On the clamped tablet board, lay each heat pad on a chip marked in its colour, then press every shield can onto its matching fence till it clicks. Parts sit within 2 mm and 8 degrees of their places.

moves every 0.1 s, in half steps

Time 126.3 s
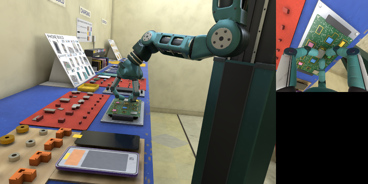C515 R494558427500600499600500498024t500480636i517510636m482510636e559495382

hold
R500500500
hold
R500500500t500504498i494496496m506495496
R500508500t500508496i489493492m511492492
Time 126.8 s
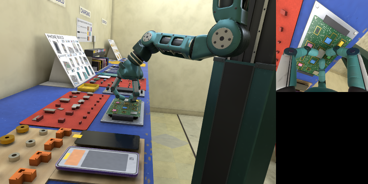C515 R494558428500600500600500496024t500480636i517510636m482510636e559495382

R497514500500498500500t500513492i483489487m517489487
R497514500i483489487m517489487
R500512500i483489487m517489487
R500510500i483489487m517489487
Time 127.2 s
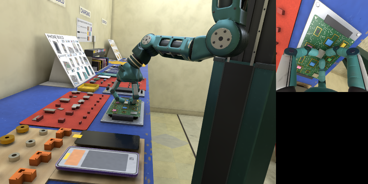C515 R494561428500600500600500497023t500480637i517510636m482510636e559495382

R500512500i483489487m517489487
R500516500
R500520500
R500520500
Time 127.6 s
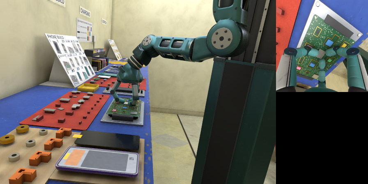C515 R494561428499600500600501497024t500480636i517510636m482510636e559495383

hold
hold
R500508500t500507497i490495495m510495495
R500498500t500500501i499500500m501500500
R500492500t500499500i501500500m499500500
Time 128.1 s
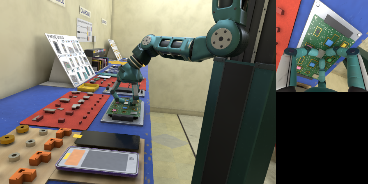C515 R494561428500600500600500497024t500480637i517510637m482510637e559495382

R498486499t500500499i499500499m501500499
R483478493t500501499
R463476486500498500500t500501500i499500500m501499500
R435482481500494500500
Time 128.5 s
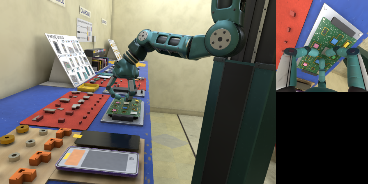C515 R488557425500600500600500499022t500481636i517510636m483510636e558495384

R411490474500494500500t500499501i501500501
R399496470500494500500
R398498468500494500500
R398498468499494502500
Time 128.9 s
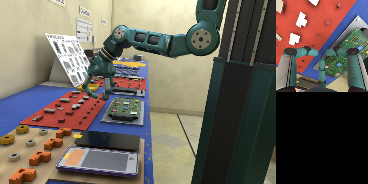C515 R469556420501600500600499503023t500480636i517510637m483510636e546496393

R400500469499494502500
R400500469499494502500
R401502467499494502500
R409514473
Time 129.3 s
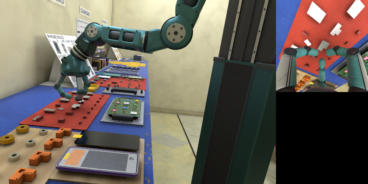C515 R444557412501600500600499508023t500480636i517510637m483510636e527493397

R423526478500496503500
R448524483
R475516490499498502500
R492508497
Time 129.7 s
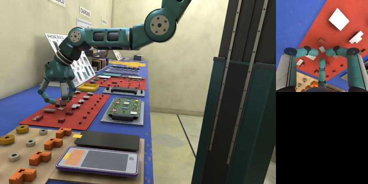C515 R434561409501600500600499510023t500480636i517510637m483510636e515489398

hold
hold
R499514502
R496526502
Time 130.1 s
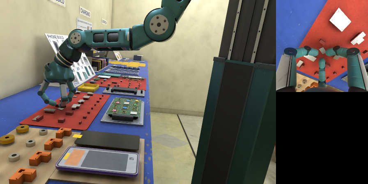C515 R434563409500600500600500510023t500480636i517510637m483510636e514488399

R496522502
R499514502
hold
R500504500
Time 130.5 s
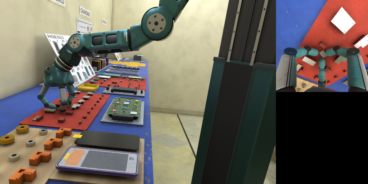C515 R434566409500600500600500510023t500480636i517510637m483510636e513488399

hold
Rt500505500i495497500m504498500
hold
Rt500505500m504498500
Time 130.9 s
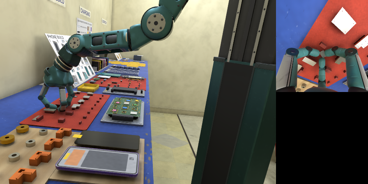C515 R433566409500600500600500510017t500483637i514508637m485509637e513487399

Rt500499500i499499499m501500500
Rt500501498i497498497m503498497
Rt500503497i495497496m505497496
hold
hold
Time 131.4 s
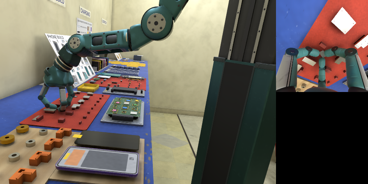C515 R433566409500600500600500510016t500483636i514508636m485508636e513488399

R501494498t500502499i497498499m503498498
R501486498
R502480501
R503476502501498498500
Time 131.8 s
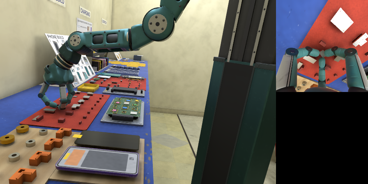C515 R434563409500600500600500510016t500483636i514508637m485508636e514488399

R507476505500486500500
R510478507500470500500
R518476513500450500500
R522474513500434500500i497498497
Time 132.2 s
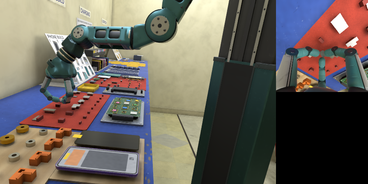C515 R436558411500600500595500532016t500483636i514508637m485508636e516489400

R526482516500426500500t500503498i496498497m504497497
R525492517498422499500m504497497
R525498517500422497500m504497497
R523500516501424498500m504497497
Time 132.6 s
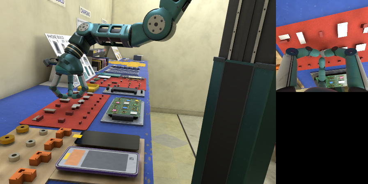C515 R441556414500600500568500573016t500483636i514508637m485508636e514487405

R525500517500422500500
R526500516498422499500
R526500516500424497500
R525500517501424498500
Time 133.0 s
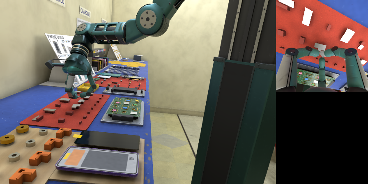C515 R448556418500600500509500600016t500483636i514508637m485508636e508484409

R525500517500424500500
R523500516500424500500
R513504519505424503500
R503506524509426509500
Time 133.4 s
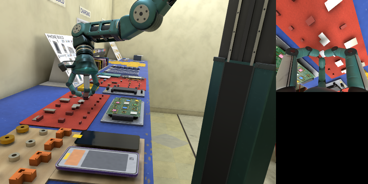C515 R452556422497600501453498588016t500483636i514508637m485508636e503480412

R496508527512426511500
R492506526514424512500
R498506523513424509500
R505504521511424505500
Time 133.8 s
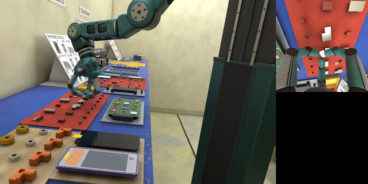C515 R451558428487599505413486548016t500483636i514508637m485508636e502480410

R513500516510424502500m504496497
R520498514511424498500m504496497
R532498510509426491500m504496497
R541496507506426487500m504496497
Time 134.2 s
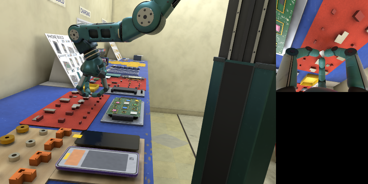C515 R454558431485599504401485499016t500483636i514508637m486508636e507484406

R555494505503426482500m504496497
R565492502501426478500m504496497
R559494502500426483500m504496497
R547496506500426490500m504496497
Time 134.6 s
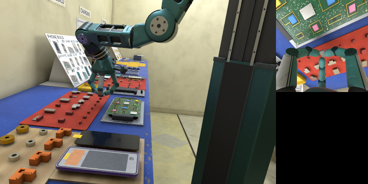C515 R468556432498600500420498440016t500483636i514508637m486508636e518489402

R536498511501424496500m504496497
R530500513501422498500m504496497
R526502516501422498500i497497498m504496497
R526502516502424501500i497497498m504496497
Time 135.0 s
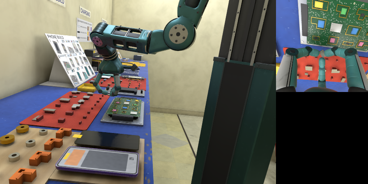C515 R475556435501600500467500406016t500483636i514508637m486508636e531494398

R526502516502424501500i497497498m504496497
R527504514500424500500i497497498m504496497
R526508516500426500500i497497498m504496497
R522510513502434501500i497497498m504496497
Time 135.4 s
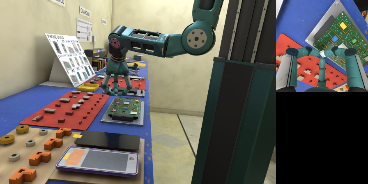C515 R481557438501600500524499403016t500483636i514508637m486508636e544496394

R518508510502452501500i497497498m504496497
R511504505500472500500i497497498m504496497
R503502502500488500500i497497498m504496497
Ri497497498m504496497
